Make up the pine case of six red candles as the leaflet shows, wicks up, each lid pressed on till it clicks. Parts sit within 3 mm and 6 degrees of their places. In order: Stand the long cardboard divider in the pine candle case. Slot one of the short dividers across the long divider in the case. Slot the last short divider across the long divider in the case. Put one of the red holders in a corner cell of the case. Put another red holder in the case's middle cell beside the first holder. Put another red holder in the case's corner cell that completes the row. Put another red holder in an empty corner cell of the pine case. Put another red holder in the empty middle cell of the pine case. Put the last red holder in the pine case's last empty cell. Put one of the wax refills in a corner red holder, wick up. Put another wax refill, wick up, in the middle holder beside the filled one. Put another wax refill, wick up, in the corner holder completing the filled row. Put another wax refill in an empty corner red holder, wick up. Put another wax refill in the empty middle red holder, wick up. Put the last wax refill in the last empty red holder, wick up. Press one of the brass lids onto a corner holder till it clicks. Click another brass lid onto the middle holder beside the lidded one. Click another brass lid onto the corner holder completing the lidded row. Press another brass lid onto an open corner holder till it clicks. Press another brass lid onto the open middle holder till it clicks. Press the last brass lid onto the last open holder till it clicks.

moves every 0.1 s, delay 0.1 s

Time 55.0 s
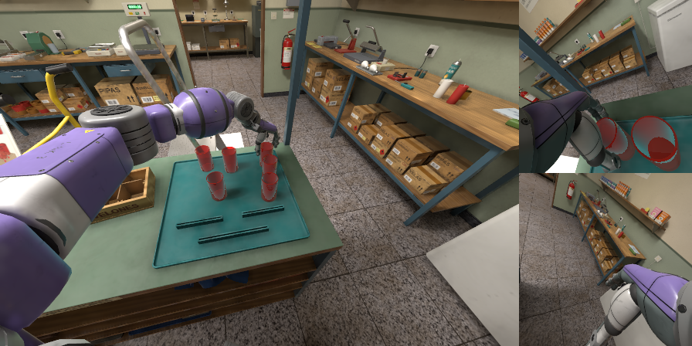C545 R625548248500600500555500583096t515488623i521606624m504606625r487607622e605533161 L507603385500600500425500434067t515495624i524413625m507412625r490460566e438543316

Lt500495500i500505500m500505500
Lt500496500i500505500m500505500
Lt500496500i500505500m500505500
Lt500496500i500505500m500505500
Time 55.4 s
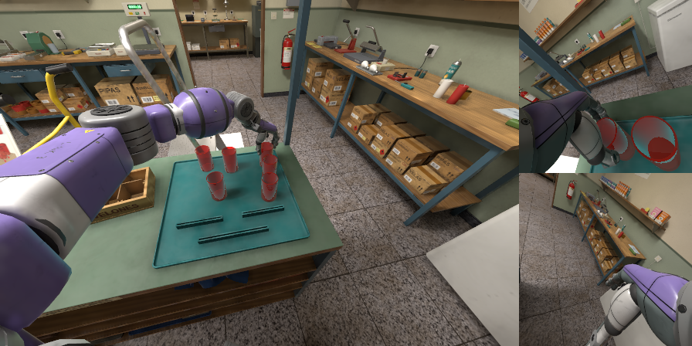C545 R625548248500600500555500583096t515488623i521606624m504606625r487607622e605533161 L507603385500600500425500434053t515488624i524420625m507420625r490460566e438543316

Lt500496500i500505500m500505500
Lt501500500i500501500m500501500
Lt501491499i500503499m500503499r500500499
Lt501482498i499506499m500506498r500500497
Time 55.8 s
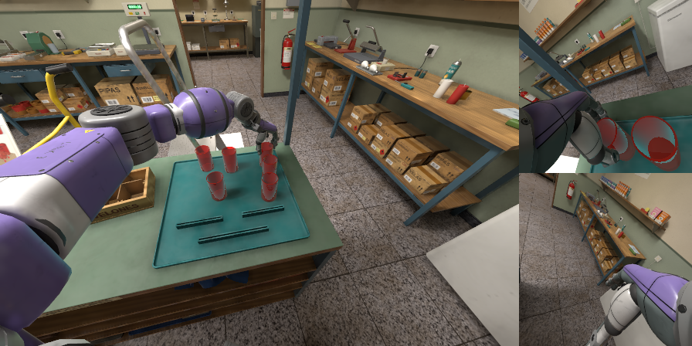C545 R625548248500600500555500583096t515488623i521606624m504606625r487607622e605533161 L507603385500600500425500434050t515488624i524423625m507423626r490460566e438543316

Lt501477496i499510498m499509497
Lm499510498r500500497
Lt501478496i499512498m500512497r500500497
L500496500
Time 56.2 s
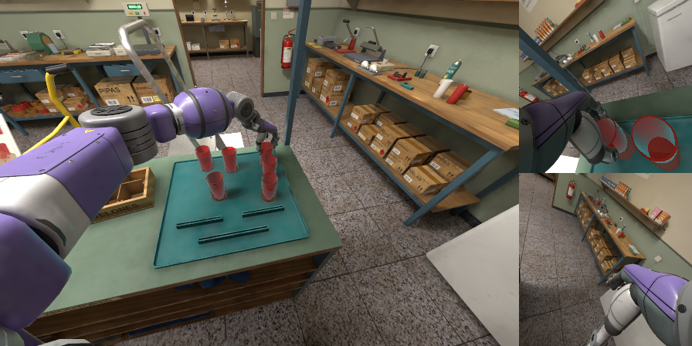C545 R625548248500600500555500583096t515488623i521606624m504606625r487607622e605533161 L507603385500600500425500434047t515485624i524423625m506423625r490460563e438543316

L499487500r500500497
L494476499r500499497
L487468498500499500500
L479464497t502478496r500499497e477481496
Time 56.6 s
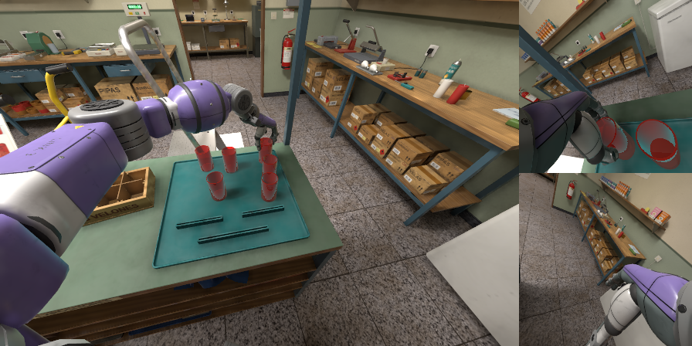C545 R625548248500600500555500583096t515488623i521606624m504606625r487607622e605533161 L505596384500600500425500434047t515485624i524424625m507423625r490459559e436541316

L470464496500498500500e471481493
L463467495e467484489
L460473495499498500500r500499499e468488487
L456478494499498500500e467491485
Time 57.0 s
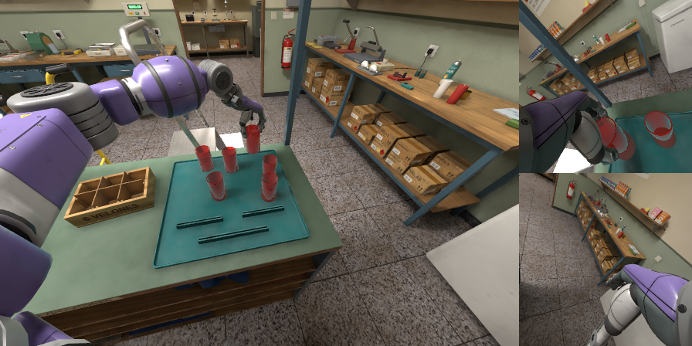C545 R625549248500600500555500583096t515488623i521606624m504606625r487607622e605533161 L491582383500600501427500432047t515485624i524424625m507423625r490459557e424533313

L453484494500498500500e466494482
L451491493500498500500
L451496493499498500500
L450499494499498500500
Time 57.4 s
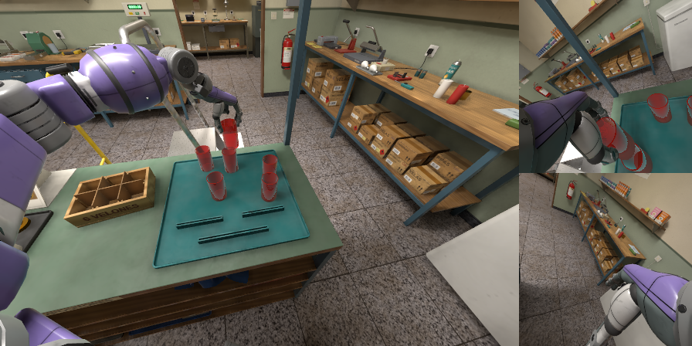C545 R625549248500600500555500583096t515488623i521606624m504606625r487607622e605533161 L471576380500600501429500430047t515485624i524424625m507423625r490458556e409530306

L451500494500498500500
L451500494500498500500
L454500494499498500500
L460500495499498500500
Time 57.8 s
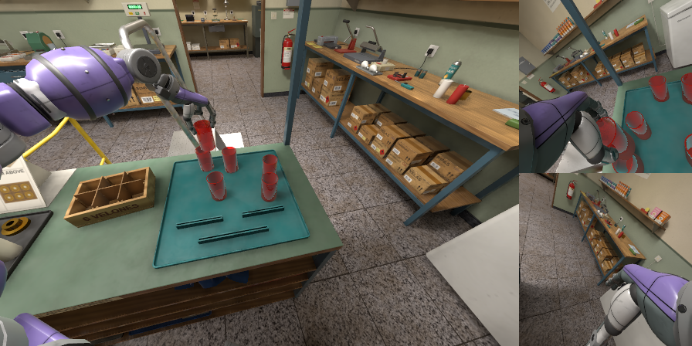C545 R625549248500600500555500583096t515488623i521606624m504606625r487607622e605533161 L447576377500600500431500427047t515485624i524424625m507423625r490458556e396531295

L471500496
L481500497
L492500499500499501500
hold
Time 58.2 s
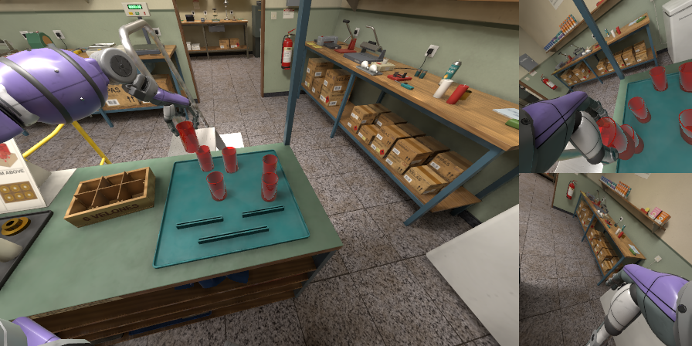C545 R625549248500600500555500583096t515488623i521606624m504606625r487607622e605533161 L438575375500600500432500427047t515485624i524424625m507423625r490458556e393531291

hold
hold
B500500503
B500500513
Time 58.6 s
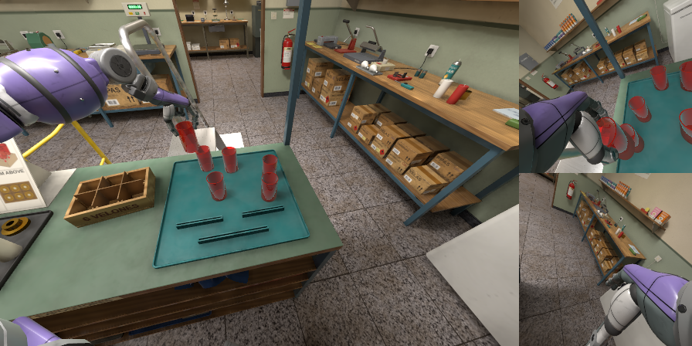C545 R625549248500600500555500583096t515488623i521606624m504606625r487607622e605533161 L438575375500600500433500426047t515485624i524424625m507423625r490458556e393531291

B500500528
B500500543
B500500554
B500500562
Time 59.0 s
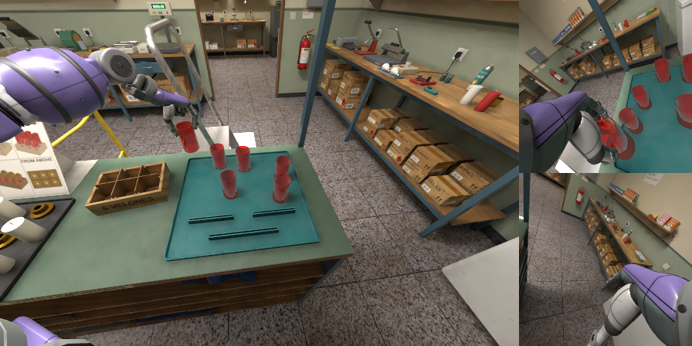C545 R625549248500600500555500583096t515488623i521606624m504606625r487607622e604533159 L438575375499600500433500426047t515485624i524424625m507423625r490458556e394531293

B500500570
B500500573
B500500573
B500499568
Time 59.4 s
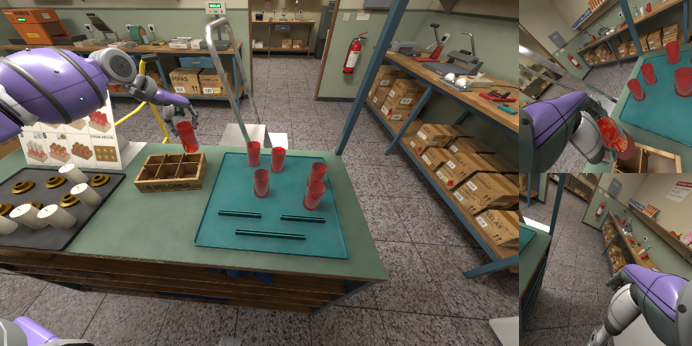C545 R625549248500600500555500583096t515488623i521606624m504606625r487607622e605533161 L438575375500600500433500426047t515485624i524424625m507423625r490458556e393531291

B500499562
Lt503478496r500499500 B500500553
B500500542
B500500529
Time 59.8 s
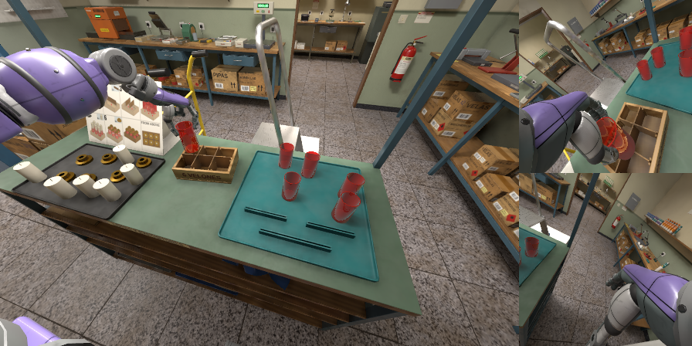C545 R625549248500600500555500583096t515488623i521606624m504606625r487607622e604533159 L438575375500600500433500426047t515485624i524424625m507423625r490457556e394531293

B500500514
hold
hold
hold
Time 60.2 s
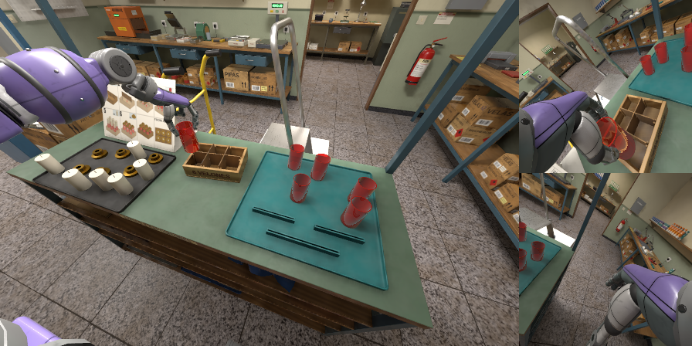C545 R625549248500600500555500583096t515488623i521606624m504606625r487607622e605533161 L438575375500600500433500426047t516485624i524424625m507423625r490457556e392531291

hold
L501510501
L502522501499500500500
L502533501
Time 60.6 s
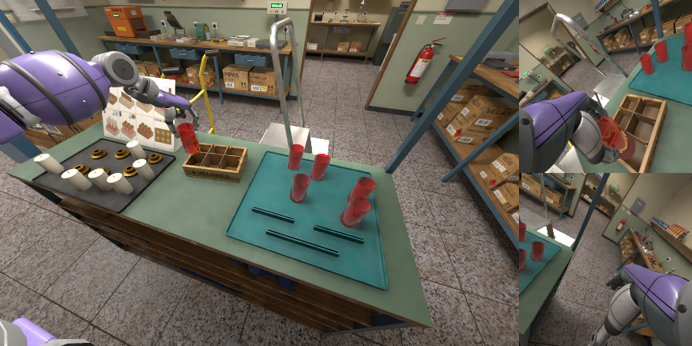C545 R625549248500600500555500583096t515488623i521606624m504606625r487607622e605533161 L439580376499600500433499426047t516485624i524424625m507423625r490457556e393532291

L501540500
L500541500
L499538500
L500527500
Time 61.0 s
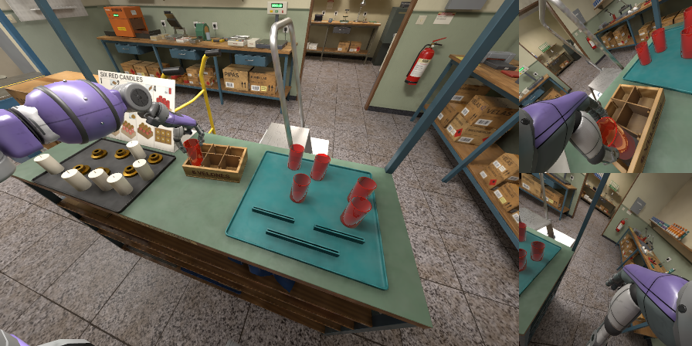C545 R625549248500600500555500583096t515488623i521606624m504606625r487607622e605533161 L439595376499600499433499426047t516485624i524424625m507423625r490457556e394536292

L500517500
L500508500
L500504499
L500501500t501478496
